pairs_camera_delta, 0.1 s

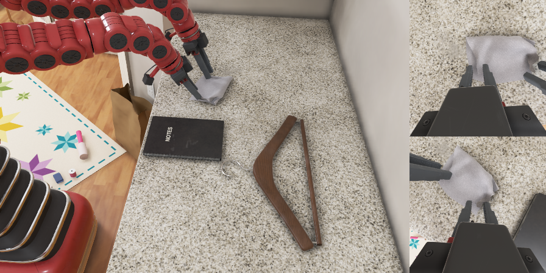R -28 -137 1170, 43 44 79, 32 74 -59, 25. L 12 -210 1247, 39 69 61, -25 72 -65, 21. Camera 757, 1 -71 -70

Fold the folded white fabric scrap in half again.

R: position x=+1 y=+6 z=+5 rotation rx=+0.3 ry=-0.1 rz=+0.0 grip=-3 | L: position x=+0 y=+10 z=+5 rotation rx=+0.4 ry=+0.4 rz=+0.0
